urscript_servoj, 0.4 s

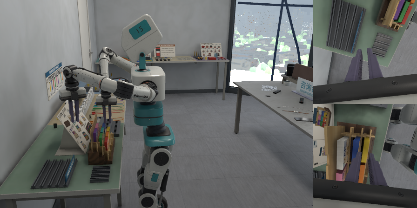R joints 123 -1 -113 108 -62 60 6, 308 52 182, 0 0 -100, -100 2 0, 19. L joints 127 61 -110 93 108 -101 -35, 451 371 322, 1 -1 -100, -91 -42 -1, 14. Torso joints 394. Base. Camera 157 1817 864, -9 -95 -31, -100 10 0
servoj([2.1500, -0.0252, -1.9736, 1.8894, -1.0768, 1.0506, 0.1121]) # right
rq_move(217) # right
servoj([2.2202, 1.0690, -1.9250, 1.6209, 1.8857, -1.7645, -0.6096]) # left
rq_move(228) # left
set_torso([0.394])
set_base([0.000, 0.000, 0.0000])

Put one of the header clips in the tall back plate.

servoj([2.2675, 0.1405, -1.8731, 1.8414, -0.9230, 1.2270, 0.0213]) # right
servoj([2.2219, 1.0669, -1.9241, 1.6186, 1.8868, -1.7671, -0.6096]) # left
set_torso([0.393])
set_base([0.000, 0.000, -0.0003])
